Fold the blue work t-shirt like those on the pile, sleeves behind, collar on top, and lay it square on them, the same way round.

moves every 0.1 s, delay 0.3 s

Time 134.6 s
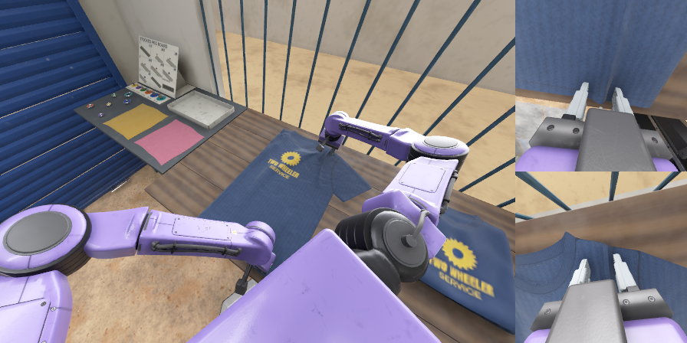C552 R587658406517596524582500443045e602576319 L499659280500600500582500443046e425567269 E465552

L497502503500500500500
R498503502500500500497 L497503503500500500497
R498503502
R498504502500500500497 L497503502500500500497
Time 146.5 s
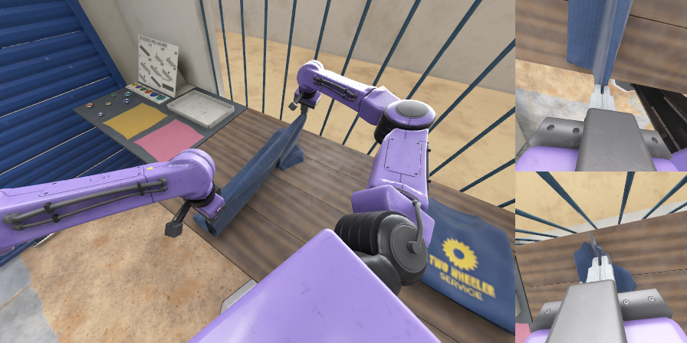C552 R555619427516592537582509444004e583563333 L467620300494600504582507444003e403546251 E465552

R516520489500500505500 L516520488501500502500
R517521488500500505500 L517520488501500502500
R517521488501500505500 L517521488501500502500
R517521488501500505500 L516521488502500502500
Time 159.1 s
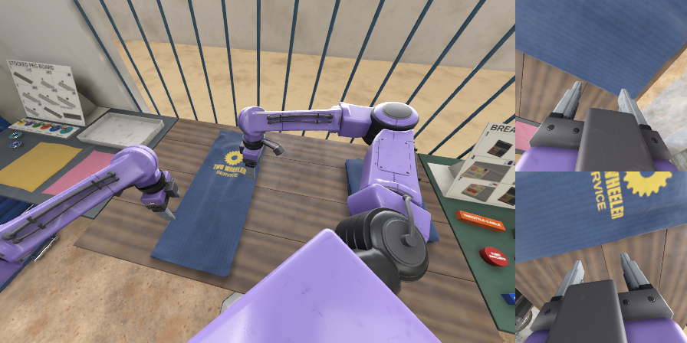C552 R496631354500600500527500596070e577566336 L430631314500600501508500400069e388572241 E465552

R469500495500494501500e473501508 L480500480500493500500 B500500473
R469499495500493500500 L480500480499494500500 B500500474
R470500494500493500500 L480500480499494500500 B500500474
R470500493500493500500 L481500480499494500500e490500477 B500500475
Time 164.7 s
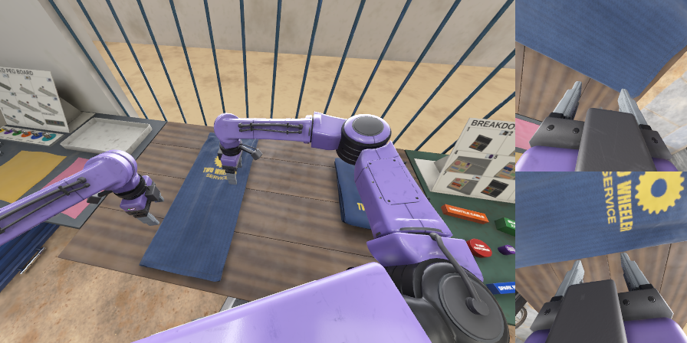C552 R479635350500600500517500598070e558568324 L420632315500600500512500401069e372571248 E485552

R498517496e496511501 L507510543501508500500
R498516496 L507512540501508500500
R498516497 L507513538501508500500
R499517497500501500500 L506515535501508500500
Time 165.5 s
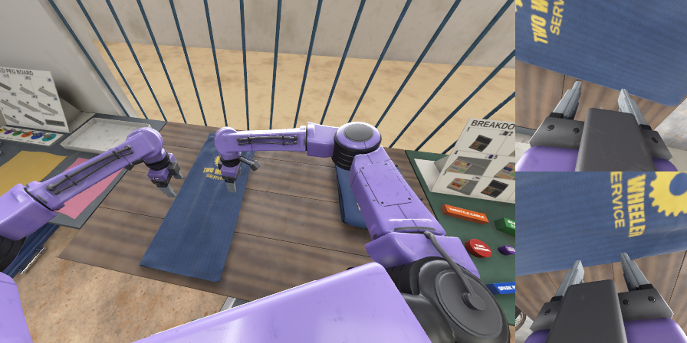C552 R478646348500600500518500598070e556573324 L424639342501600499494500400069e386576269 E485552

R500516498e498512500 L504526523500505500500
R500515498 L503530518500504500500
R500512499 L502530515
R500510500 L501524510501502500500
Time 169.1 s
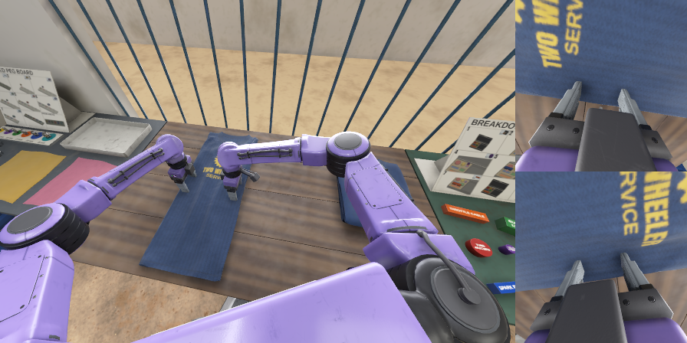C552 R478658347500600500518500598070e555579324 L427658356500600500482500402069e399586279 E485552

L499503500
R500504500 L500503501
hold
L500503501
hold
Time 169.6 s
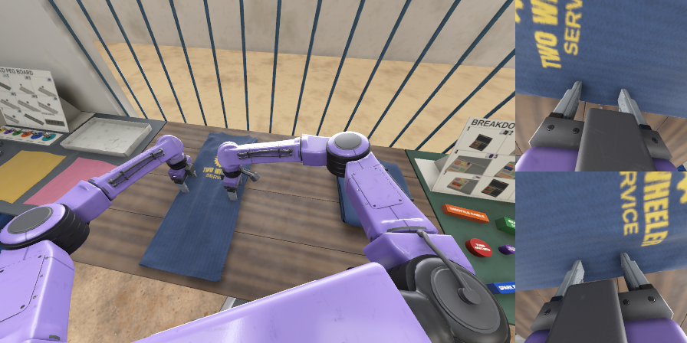C552 R478658347500600500518500598070e554579324 L427658356500600500482500402069e398586279 E485552

hold
L499504500
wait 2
R500504500500500500497 L499503501500500500497
hold
R500504500500500499497 L500504501
L500504501500500500497
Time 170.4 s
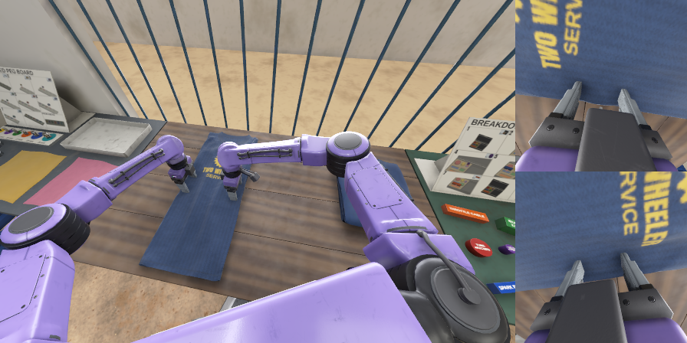C552 R477658347500600500518500598070e554579325 L427658356500600500482500402069e399586279 E485552

R500504500500500499497
L500503500500500500497
R501504501500500500497
L499504500500500500497
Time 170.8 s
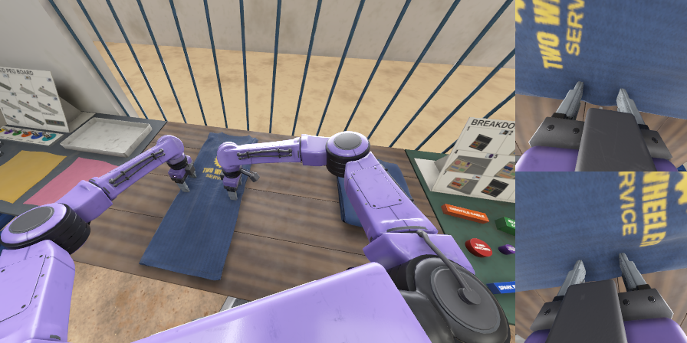C552 R477658347500600500518500598062e554579325 L427658357500600500482500402064e399586279 E485552

R501504501499500500497
L499504501500500500497
R500504500500500500497
L500503501500500500497
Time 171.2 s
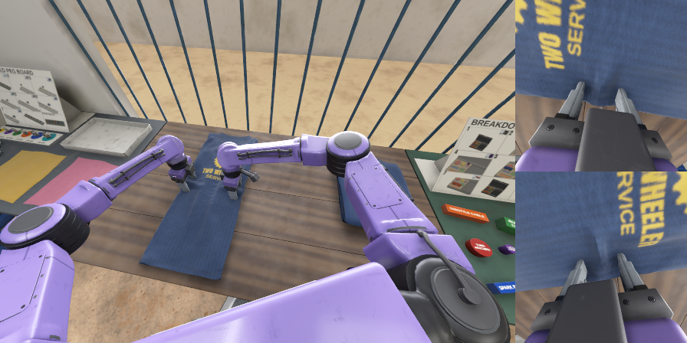C552 R478658347500600500518500598057e554579325 L427658356500600500482500402059e399586279 E485552

R500504500500500500497
L500504501500500500497
R501504501499500499497
L500504501499500500497
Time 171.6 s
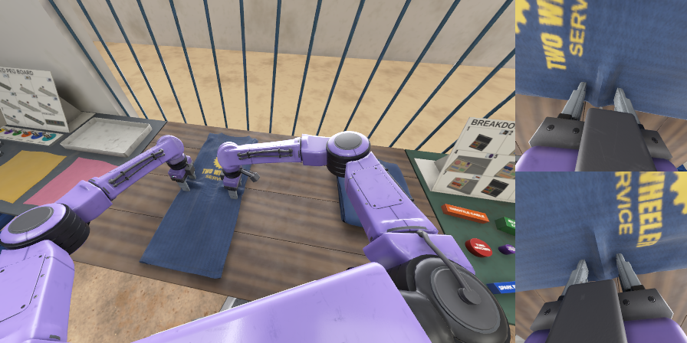C552 R477658347499600500518500598052e554579325 L427658356500600500482500402053e399586279 E485552

R501504501500500499497
L500503501500500500497
R500504501500500500497
L499504500500500500497
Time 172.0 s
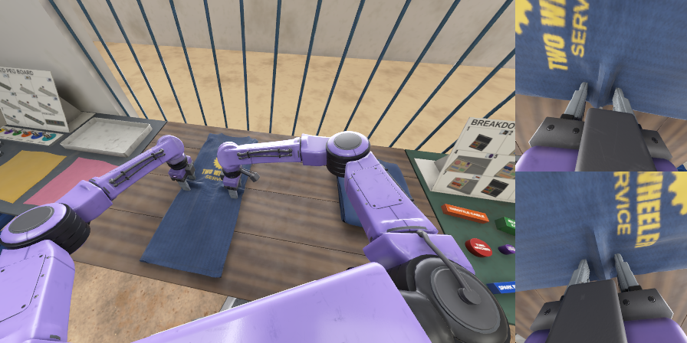C552 R478658347500600500518500598047e554579325 L427658357500600500482500402048e399586280 E485552

R500504500500500500497
L499504501500500499497
R501505500500500500497
L500504501500500500497
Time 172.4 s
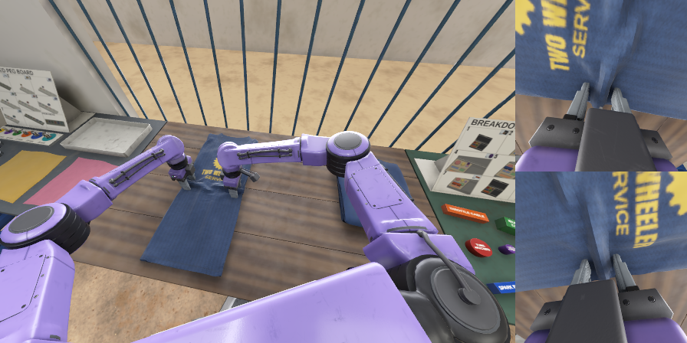C552 R477658347500600500518500598041e554579325 L427658357500600500482500402043e399586279 E485552

R501504501499500499497
L500504500499500500497
R501504501499500499497
L499504500500500500497
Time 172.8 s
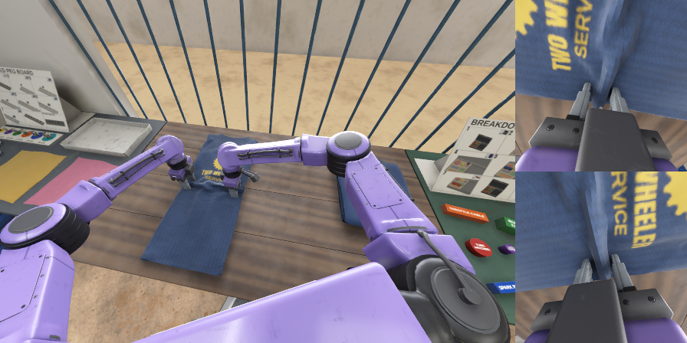C552 R478658347499600500518500598037e555579325 L427658357500600500482500402038e399586280 E485552

R500505500500500500497 L499504501500500500500
L499504501500500500497
R500504500500500500497
L500504501500500500497
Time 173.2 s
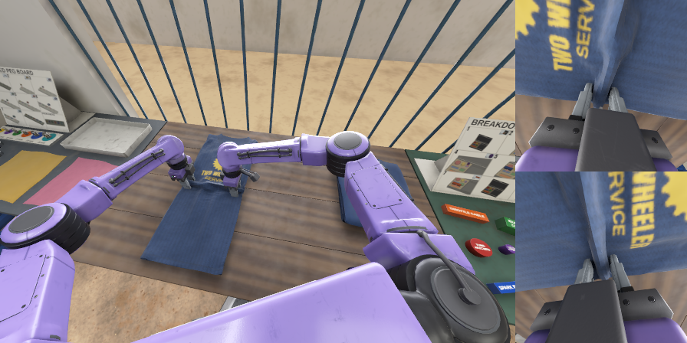C552 R478658347500600500518500598032e554579325 L427658356500600500482500402033e399586279 E485552

R501504501500500499497
R501505501 L500504500500500500497
R501505501500500499497
R500504501 L499503500499500500497
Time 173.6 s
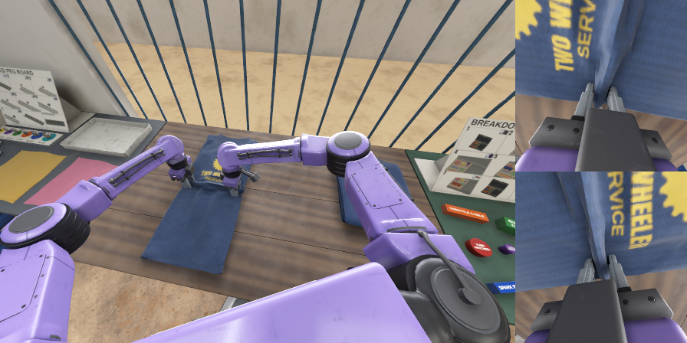C552 R477658347500600500518500598027e554578325 L427658357500600500482500402028e399586280 E485552

R500504501499500500497
L499504501500500500497
R501505501499500500497 L499504501500500500500
L499504501500500500497
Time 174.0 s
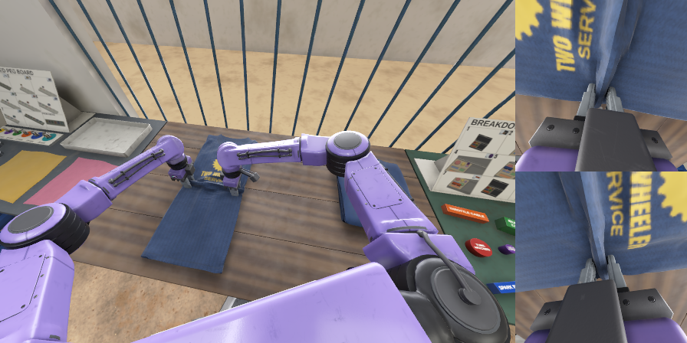C552 R477658347500600500518500598023e554578325 L427658356500600500482500402024e399586280 E485552

R501504500500500500497
L500504501500500500497
R500504501500500499497
R500505501 L500504500500500500497
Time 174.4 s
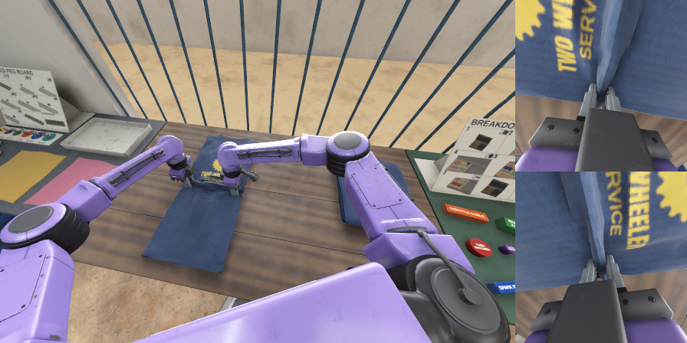C552 R477658347500600500518500598019e554578325 L427658357500600500482500402019e399586280 E485552

R500505501500500499497
L499504500499500500497
R501504500500500500497
L499504501499500500497
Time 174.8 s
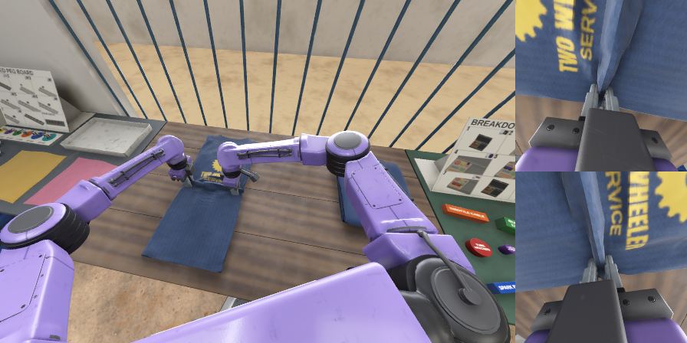C552 R477658347500600500518500598016e554578325 L427658357500600501482501402015e399586280 E485552

hold
R500504501499500500497 L499504501500500500497
hold
hold
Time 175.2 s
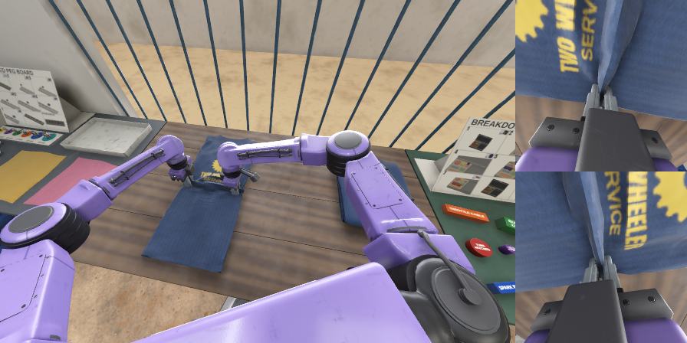C552 R477658347500600501518500598014e554578325 L427658357500600500482500402011e399586280 E485552

R500505500
hold
hold
R501504500
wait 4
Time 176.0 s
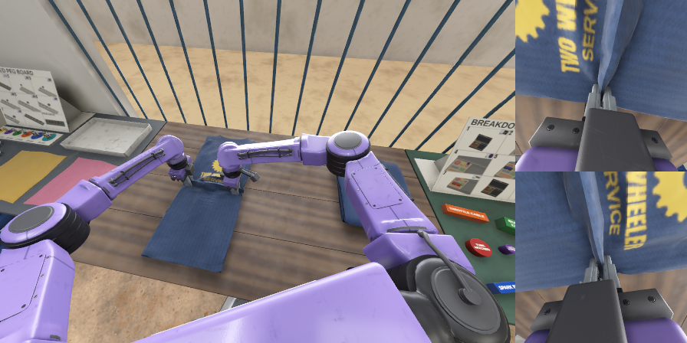C552 R477658347499600500518500598013e554578325 L427658357500600500482500402008e399586280 E485552

R500505501
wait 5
R500505500500500499493
R500505500500500499493
R501505500500500499493
hold
hold
hold
R500505500
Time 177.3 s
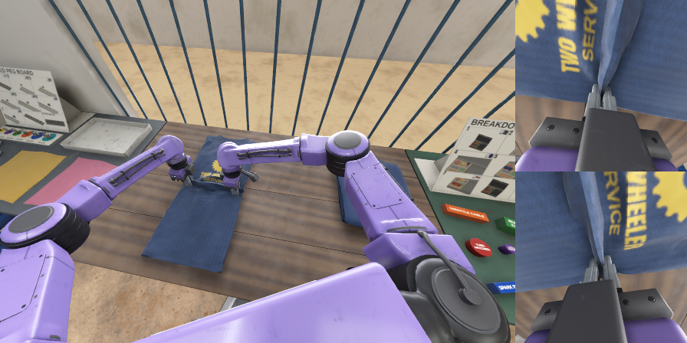C552 R477658347500600500518500598013e554578325 L427658357500600500482500402008e399586280 E485552

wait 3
R500503500 L499503500
R500502501 L499501501
R501499501499499500500 L499498501
R501495501 L499494502
R501490502 L499489502
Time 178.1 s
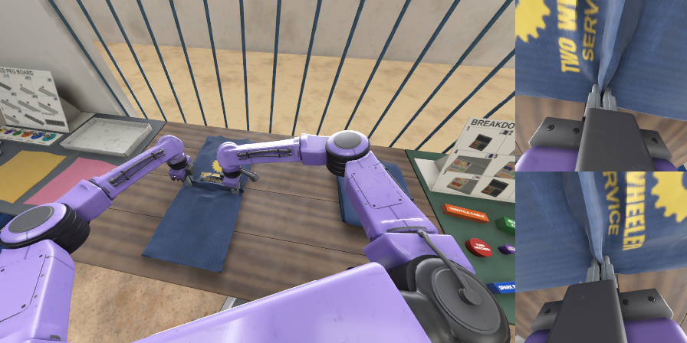C552 R477658347500600501518499598007e554578325 L427658357500600500482500402008e399586280 E485552

R501485502 L499484502
R501479503 L500480503
R501476504 L500476504
R501472506502500499500e503486500 L500472506502500500500
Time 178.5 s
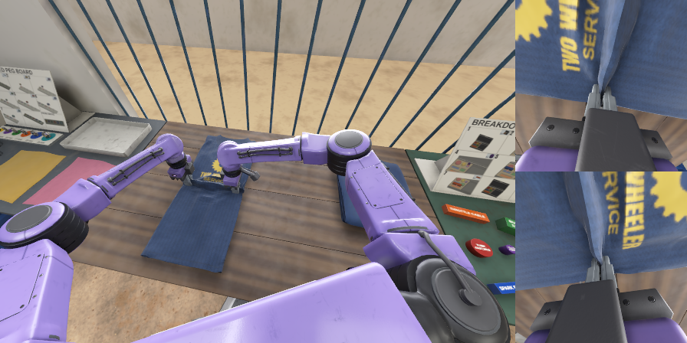C552 R478656347500600500518500598007e555576324 L427656357500600500482500402008e399584279 E485552

R501470508504500499500e504485500 L501470507504500499500e495487498
R501468509506500499500 L501467508506500499500e493489496
R502467509506500499500 L501467509506500499500
R502466510506500499500 L502466510507500499500
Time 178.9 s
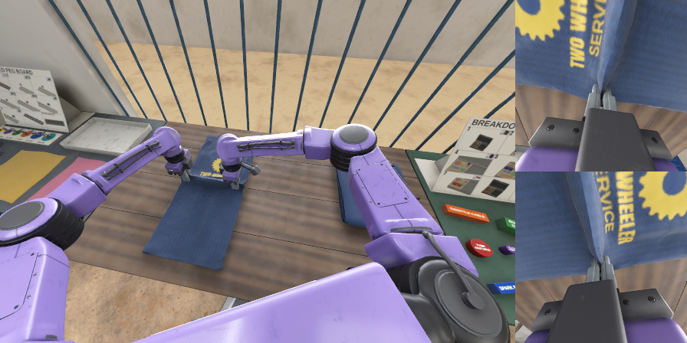C552 R478649349500600501518499598007e556572324 L427649358500600501482501402008e398580279 E485552

R502466511507500498500 L502466511507500499500
R502466511507500498500e501483498 L503466511507500498500
R502466511507500498500 L502466511506500498500
R502466511507500499500 L502466511506500498500
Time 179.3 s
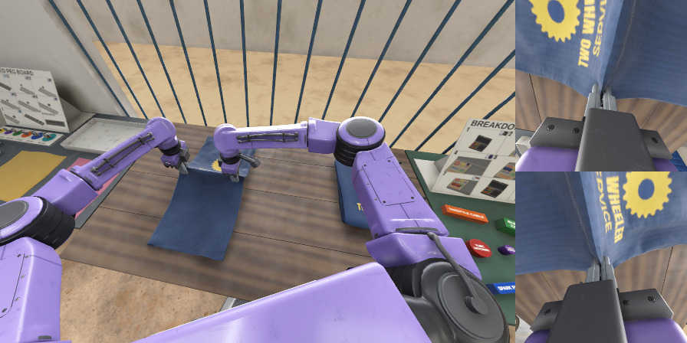C552 R479640351501600507518493598007e557568324 L427640361501600507482507402008e397578279 E485552

R502466512507500499500 L503465511507500499500
R502466511507500499500 L503465512507500499500e499490498
R502466511507500499500 L503465512508500499500
R502466512508500498500e500484496 L502466512508500499500
